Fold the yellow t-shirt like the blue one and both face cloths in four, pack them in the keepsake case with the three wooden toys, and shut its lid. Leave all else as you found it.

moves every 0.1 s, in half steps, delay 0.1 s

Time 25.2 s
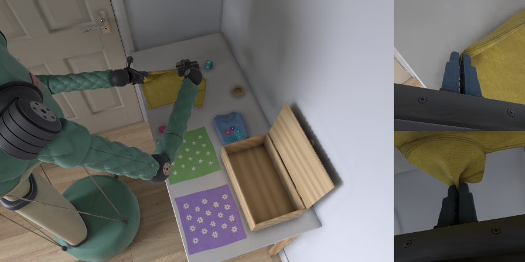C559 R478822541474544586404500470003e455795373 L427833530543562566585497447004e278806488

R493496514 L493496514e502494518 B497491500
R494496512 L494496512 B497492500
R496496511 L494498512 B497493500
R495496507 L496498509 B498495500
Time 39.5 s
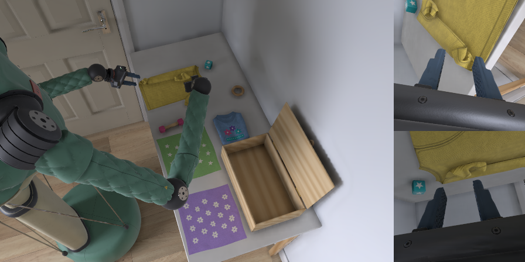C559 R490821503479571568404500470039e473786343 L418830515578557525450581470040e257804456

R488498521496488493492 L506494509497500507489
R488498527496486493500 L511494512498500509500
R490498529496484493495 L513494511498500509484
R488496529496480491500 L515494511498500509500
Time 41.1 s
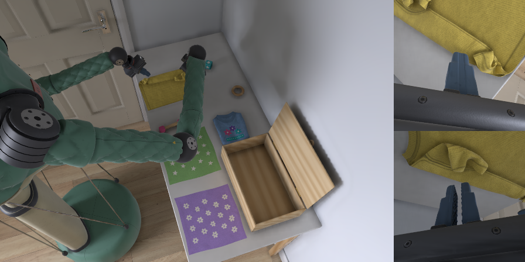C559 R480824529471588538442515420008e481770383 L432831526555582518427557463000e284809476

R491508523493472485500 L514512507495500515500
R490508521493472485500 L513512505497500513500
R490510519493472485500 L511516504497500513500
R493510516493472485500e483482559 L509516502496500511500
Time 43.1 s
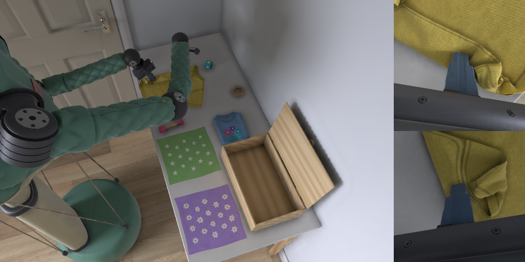C559 R476842542500600500530500405000e472754419 L438844529540591513419542460000e297809481

hold
hold
hold
R500498492
R502500483
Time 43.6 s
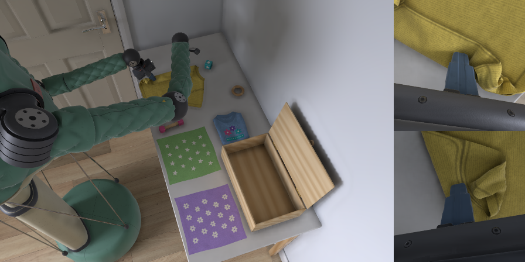C559 R476842542500600500530500404000e472754419 L438844529540591513419542460000e297809481

R505500478
R504500481
R502500483
R504500483
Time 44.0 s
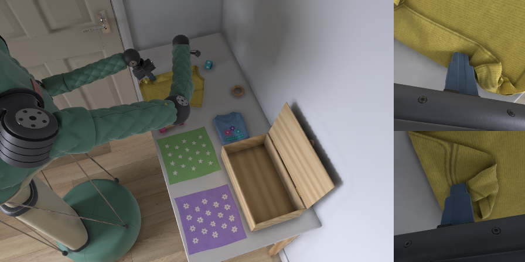C559 R477843538500600500530500404000e474755416 L438844529540591513419542460000e297809481

R506498480
R505498476
R505498476
R505498476
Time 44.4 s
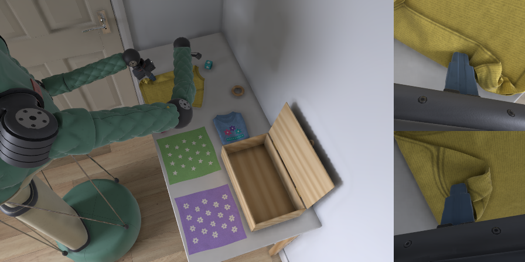C559 R478843534500600500530500405000e477755412 L438844529540591513419542460000e297809481

R505498478
R505498478
R505496478
R507496476
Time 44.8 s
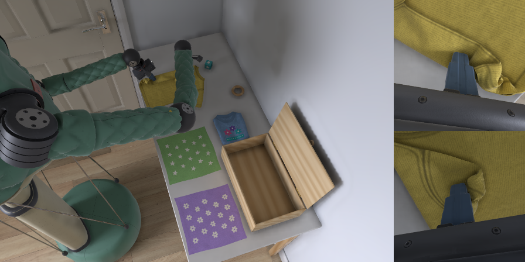C559 R480843530500600500530500404000e479756408 L438844529540591513419542460000e297809481

R505496476e498510492
R505498478
R507498478
R506496480
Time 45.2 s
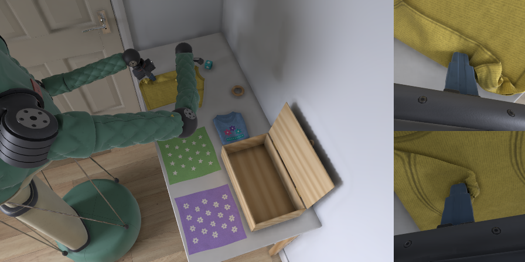C559 R481843526500600500530500404000e481757403 L438844529540591513419542460000e297809481

R503498487
R501498494
hold
hold
R500496490
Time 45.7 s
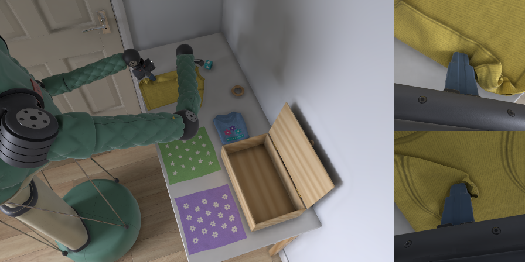C559 R482843524500600500530500404000e483758400 L438844529540591513419542460000e297809481

R502498481
R503498479
R503498479
R501498479
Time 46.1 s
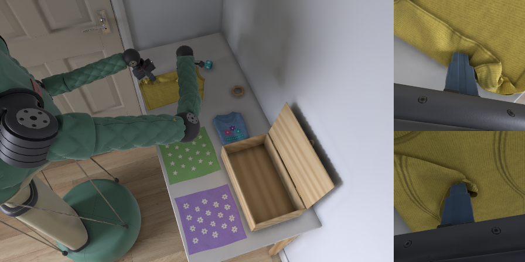C559 R482843521500600500530500404000e484758398 L438844529540591513419542460000e297809481

R501498479
R501498479
R502498481
R502498481
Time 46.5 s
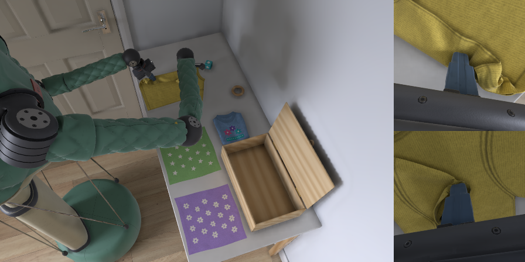C559 R483844517500600500530500404000e486758394 L438844529540591513419542460000e297809481

R502498481
R501500485
hold
R500496498
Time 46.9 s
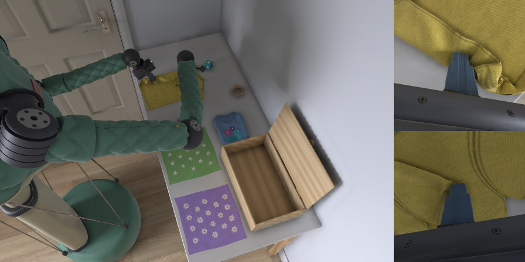C559 R483844514500600500530500404000e487758391 L438844529540591513419542460000e297809481

hold
hold
hold
R500498492 L499496496497500507500
R503498485 L497494497497500513500
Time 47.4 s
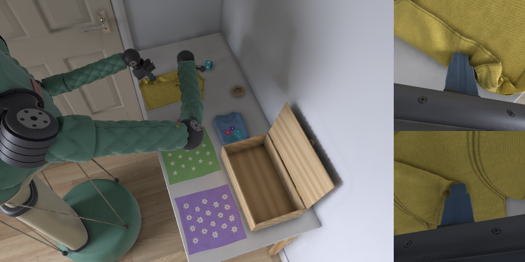C559 R483844514500600500530500404000e487758391 L438844529540591513418541460000e297809481

R505500485 L497494497495500515500
R503500487 L497492495495500515500
R502502491 L497488495495500513500
R501504494 L495490495497500513500
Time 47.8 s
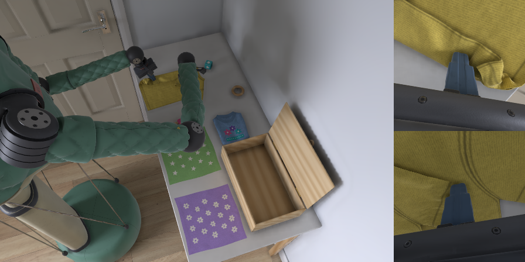C559 R484845511500600500530500404000e488759388 L437843529529595509414531458000e301808484

R499504496 L490492494497500513500
L484496491496500511500
L479498488498500509500
L477498489498500509500e506502501
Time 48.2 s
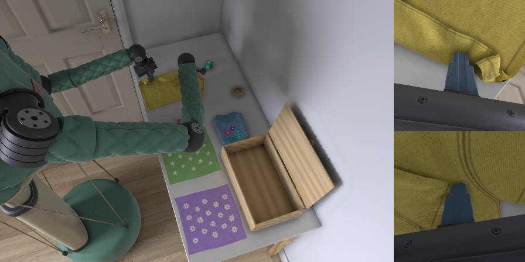C559 R484845511500600500530500404000e488759388 L434842528521598507412522458000e303808487

L479498490498500509500
L481498490498500509500
L479498490498500509500
L479498490496500509500
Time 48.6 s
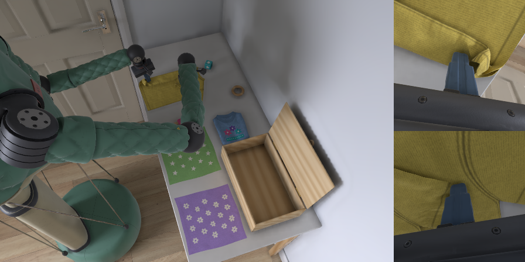C559 R484845511500600500530500404000e488759388 L430843526515599505411516457000e302808486

L477498491496500509500
L479498490498500509500
L479498490498500509500
L479496490498500509500
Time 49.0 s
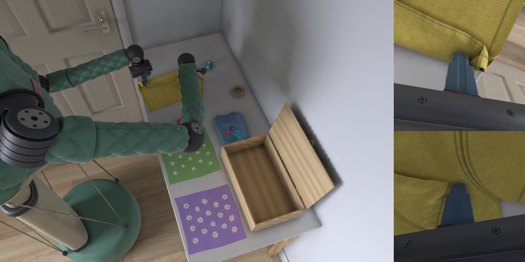C559 R484845511500600500530500404000e488759388 L425843524508600503410509457000e301808487

hold
L495498497
hold
hold
L492496494
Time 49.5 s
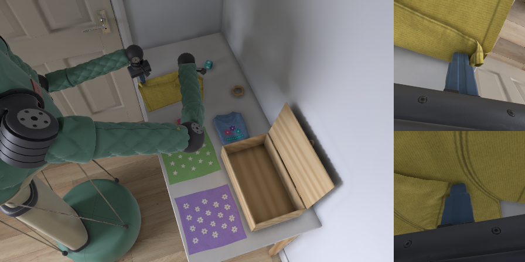C559 R484845511500600500530500404000e488759388 L423843523505600502410506457000e300807488

L484496491502500498500
L479498490501500496500
L479498490501500496500e487502489
L481498490
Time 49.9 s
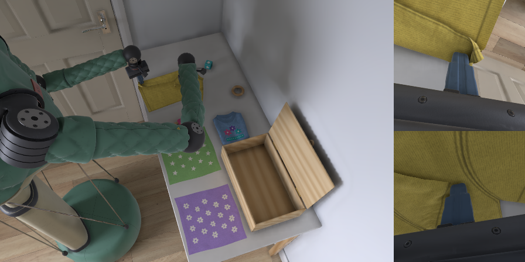C559 R484845511500600500530500405000e488759388 L420843522507600502410507457000e296807487

L481498490502500498500
L481500490501500496500
L481498490501500496500
L481496490501500496500
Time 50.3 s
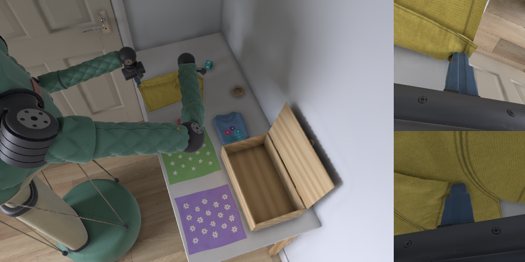C559 R484845511500600500530500405000e488759388 L416843521510600503410510457000e291807484

L479498490
L480498492502500498500
L481498490503500495500
L483496489502494491500
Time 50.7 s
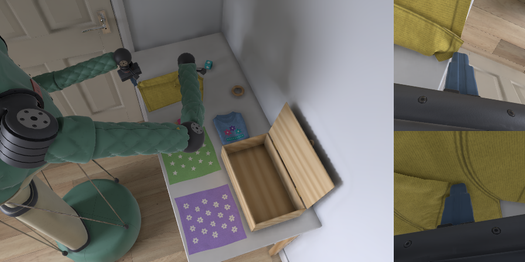C559 R484845511500600500530500405000e488759388 L412843519512599504410512457000e285807482

R501494496 L485492489499486488500
R503474493 L489488486499484486500e485510460
R504454489 L490484484499484488500e489510459
R506444482 L491480479499484488500
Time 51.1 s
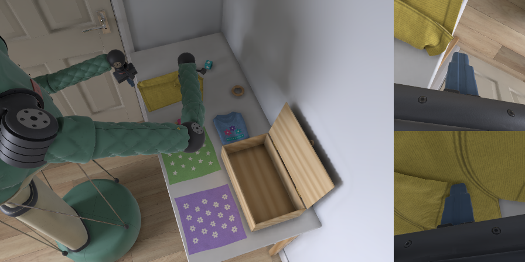C559 R484844511500600500530500404000e489758387 L409842517520598505415520450000e279807476

R509446475 L494476475499484486500
R513452468 L498472474501484485500
R516456462 L500470471501484485500
R520460452e518490463 L503466469499484486500
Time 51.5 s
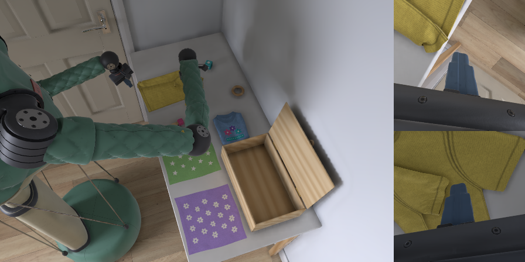C559 R486833506501600500530500404000e494754382 L408837512529595507425527440000e275809466

R525464445e519492455 L507462466499484486500
R529472436e521490446 L510456463501484485500
R530476434e521488446 L510456461499484488500
R519484457 L507470476500490492500
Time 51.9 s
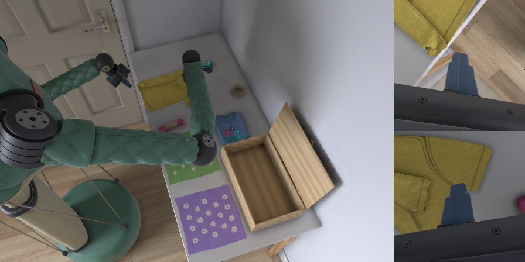C559 R491826495501600500530500404000e499751370 L409830506538592511436535432000e274810456

R507492484
L498500500500500500500
R498498502498500500500
hold
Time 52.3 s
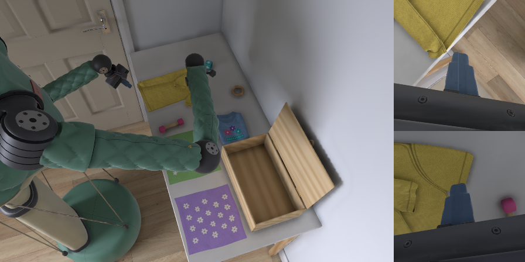C559 R494824489500600500530500404000e501750365 L410826502540591513440537429000e274811452

hold
R497496497
R497496497
R497498497 L497498497
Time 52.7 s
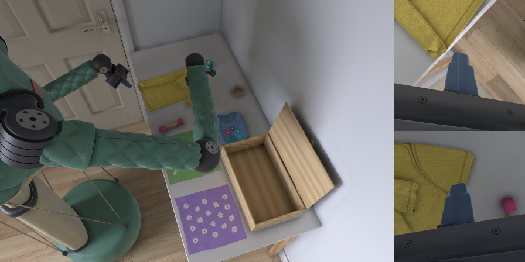C559 R494824490500600500530500405000e501750365 L410826503540591513440537429000e274811452

hold
hold
R498496498
hold
R500498498500502500510 L505496495498496500510
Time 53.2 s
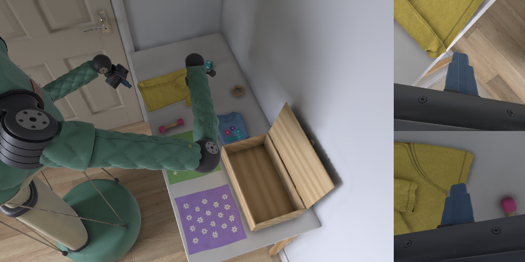C559 R494824489500600500530500405000e501750365 L410826502540591513440537429000e274810452

R500502498500504500506 L513496487497488503506
R498504498500506500508 L522496479495482505508e557518469
R498506498500508500500 L525496474493480506500e565518463
R500506498502510500505 L528496471493476506507
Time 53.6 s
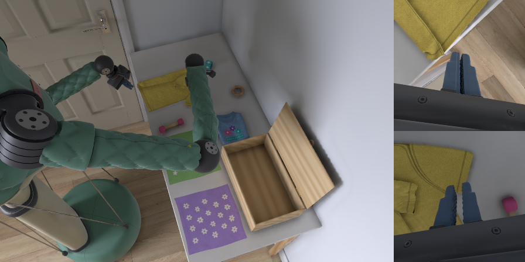C559 R494825489500600500527500404004e501751365 L413826500538592513445534424002e280812447

R500508498502512500500 L530498471494474508500
R498510498500512500503 L530498471492472508500
R496510501500512500500 L529500473492470508500
R498510500500512498503 L529502473490468508505
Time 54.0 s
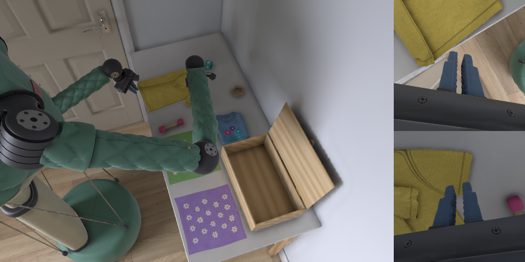C559 R494827489500600500520500402011e500752364 L419826495531594514457528414008e293815438

R498512498500512498500 L529504473490468508500
R498512498500514500503 L529506475490466508500
R498510500500514500500 L527508475490466508500e577498452
R498510500500514500503 L524510478490466508505e573494453
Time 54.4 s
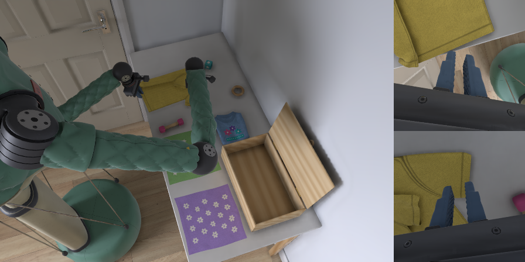C559 R494830489500600500509500400017e498754365 L426827489520597513481517403013e308816428

R496510501500514500500 L522510481490466508500e563496471
R496510501500514500503 L519512483490468508500e547498500
R496512501500512500500 L515514486492468508500e535502519
R498510500500512498503 L514516489491470506505e528502526
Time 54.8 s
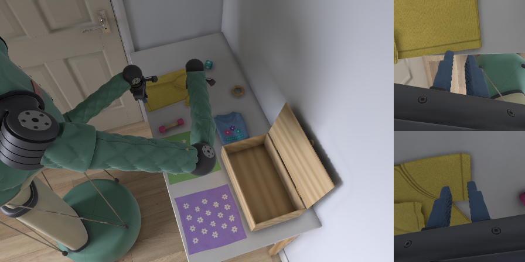C559 R494833489500600500500500400023e497756365 L431830484512599510502510401018e320815421

R498508500500512498500 L512516491491472506500e527502529
R498506500500512500503 L508516492491472506500e523500530
R496508501500510500500 L507516494491474506500e525500521
R496506501500508500500 L507512496493478506505e526498515
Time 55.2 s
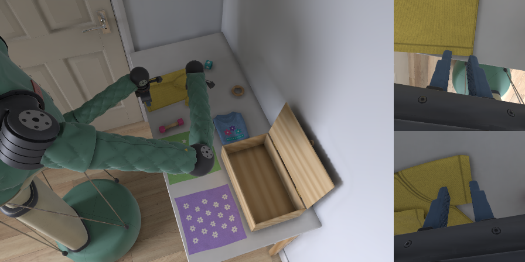C559 R494836489500600500489500401029e496758365 L435835482504600505527504404023e324815426

R496504499500508500500 L505512497493482506500e523498511
R498502498 L502508498495488503500e519498504
hold
R498498500500500500503
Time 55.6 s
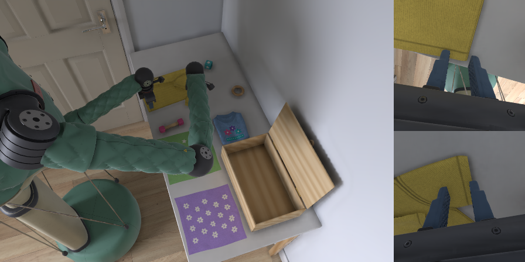C559 R494837489500600500484500401029e495759365 L436838481500600500540500408028e327815427

hold
hold
hold
hold
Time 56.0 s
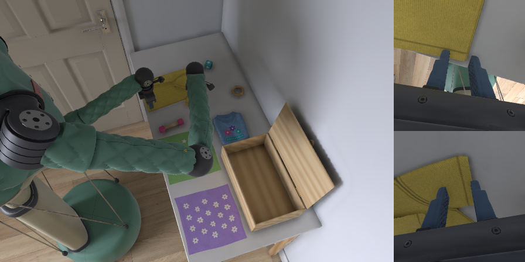C559 R494838489500600500484500401032e495759365 L436838481500600500540500408028e327815427

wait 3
R497498503 L497498503
hold
L497498503
R498496500
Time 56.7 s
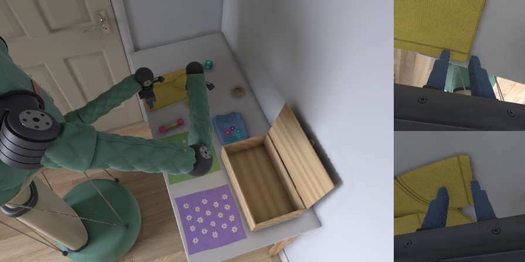C559 R494838490500600500484500401032e495760366 L436838481500600500540500408028e327815427

hold
hold
R498504500 L498504500
R498510500 L498512500
R496516499 L496516501
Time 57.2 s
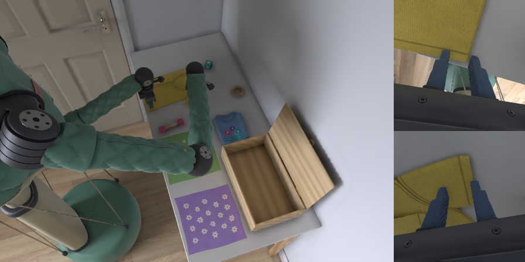C559 R494838490500600500484500401032e494760366 L436838482500600500540500408028e327815427

R498518498 L495520503
R498520500 L497522503
R498520500 L497520503
R498516500 L496516501
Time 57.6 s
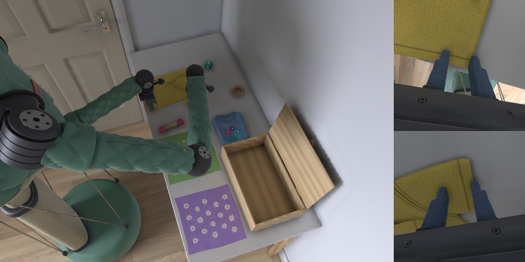C559 R494842490500600500484500401032e493761366 L436842482500600500540500408028e326815427

R498512500 L496514501
L498508500
R498500500500500498494 L498502500500500500496
R498502502 L497502503
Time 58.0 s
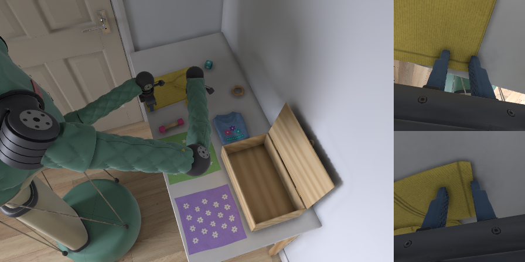C559 R494845490500600500484500401032e493762367 L436846482500600500540500408028e325815427

R499502504500500500490 L497502505500500500490
R497502507 L495502505
R498502509500500500490 L495502505500500498497
R498502509 L495502505
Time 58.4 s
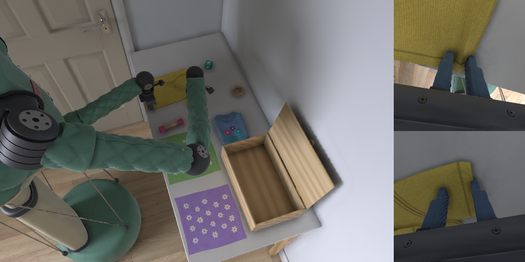C559 R494846490500600499484500401032e492762368 L436846483499600500540500408018e325815427

R499502506502500500490 L495502505500500500495
R499502506502500500490 L495502505
R499502506500500500490 L495502505500500500495
R497502507500500500494 L495502505500500500495
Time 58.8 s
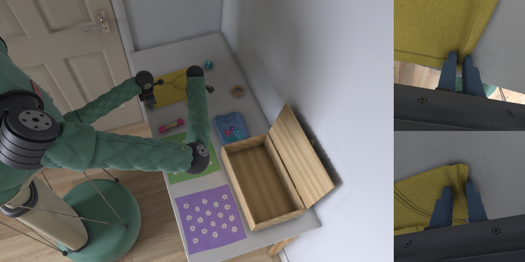C559 R494846492500600500484500401012e492762369 L435846484500600500540500408010e324815428

R497502507500500500494 L495502505
R497502503500500500494
hold
hold
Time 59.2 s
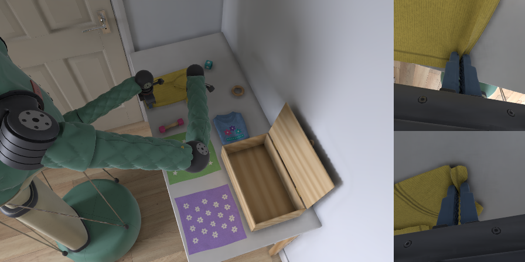C559 R494846493500600500484500401005e492762370 L435846485500600500540500408004e324816428

hold
hold
R497490503498496500500 L494498501496500499500
R495478505496490501500 L494494501493500497500
R495468507496486501500 L497490503493500495500
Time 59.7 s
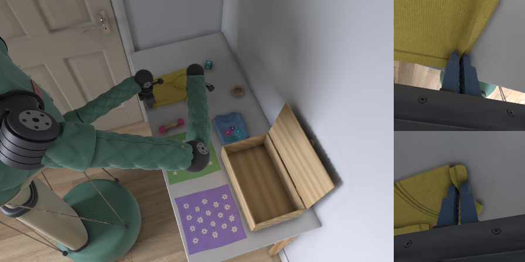C559 R494845493500600499487499401005e492761371 L435846485500600498540498408004e324816428

R494464508496484501500e503488522 L497486503491500496500
R492462510494482499500e502488528 L496484501489500496500
R491462514492480500500 L496482501488500494500
R490464519492478502500 L497484503488500494500
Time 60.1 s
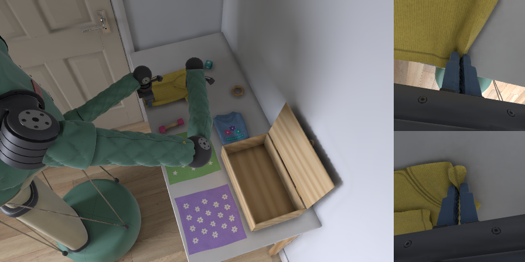C559 R493838495500600495499495400005e494758373 L434843485503600491540491409004e325815428

R489466523492478502500 L497484505488500494500
R487466525492476502500 L495486507486500493500e513498513
R486468528492476502500 L495486507486500493500e507500523
R484472530492474500500 L494486508486500493500e505500530
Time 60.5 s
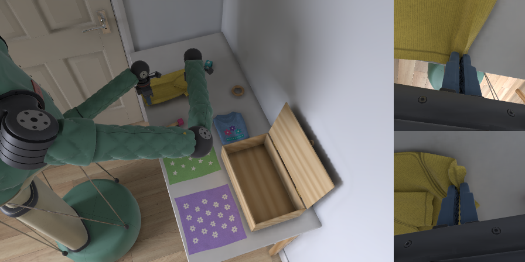C559 R492832499500599490514490402005e495754381 L434841486507598483539482410004e327815428

R482478531492474500500 L494488508484500493500e504502528
R481478535492474502500 L494490508484500493500e511500520
R483484535492474502500 L494490508484500493500e515498511
R483490535492474502500 L495492507484500493500
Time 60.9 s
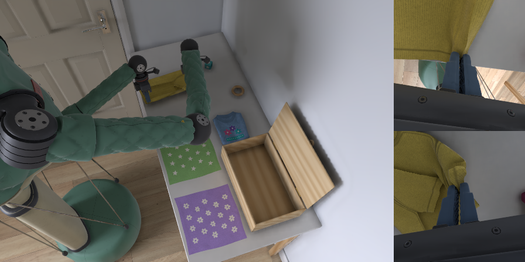C559 R488827508502599483536484408005e493749391 L433838488513595471538468413004e326816432

R483492535492474500500 L495494507487500495500
R481498533492474500500 L494496508487500495500e512500516
R483502533492474502500 L494496508486500493500e504502526
R484506530492474502500 L494496510486500493500e501502531
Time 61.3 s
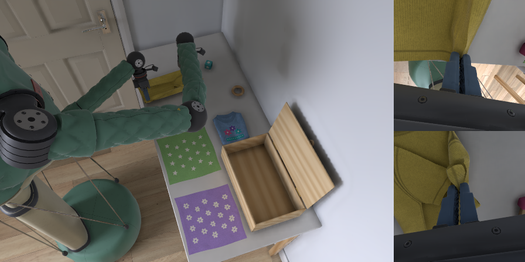C559 R485826515505597478553479418005e490746403 L432837490517590461536457417004e328815432

R486510528492474500500 L494498510486500493500e501502531
R487512525492476500500 L495500507486500493500e500500529
R488516521494478501500 L497502505487500495500e498500529
R491518516494480501500 L497502505488500494500e499500531
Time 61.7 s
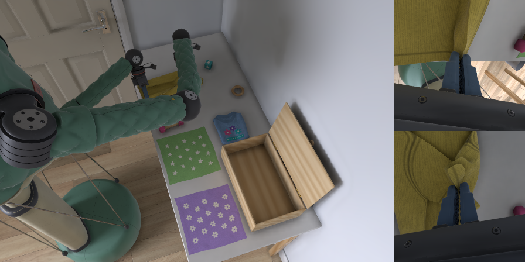C559 R482829522509596473568474431005e484744413 L431838492522585451534447422004e326816437

R491518514494480501500 L495502505488500494500e496500530
R492518512494480501500 L497504503489500496500e496500530
R494520510496482499500 L497504503491498496500e496500530
R497520505496486499500 L497504503491498496500e494500528
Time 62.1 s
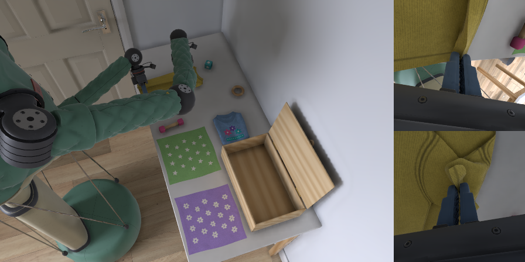C559 R480833525511595470577473442005e479744420 L431839493524580445532440427004e323816442

R497516503496488501500 L498504500493500497500e496500528
R498508500498492500500 Le501498522
L500498498498500498500
hold
